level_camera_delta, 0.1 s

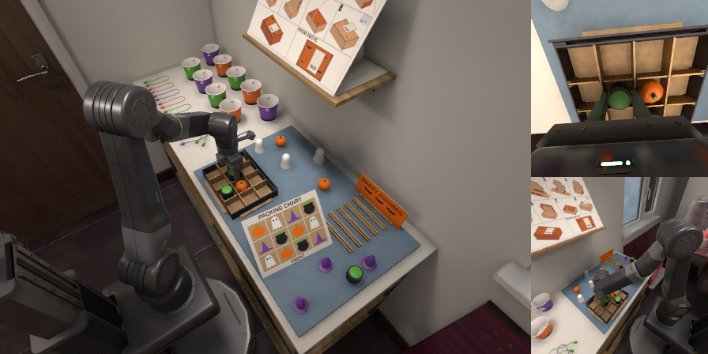R -155 822 695, 0 100 0, 54 -1 -84, 41. Base. Camera 883, -3 78 63, 100 4 0

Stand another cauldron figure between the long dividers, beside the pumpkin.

R500501500500500500515 B500500500
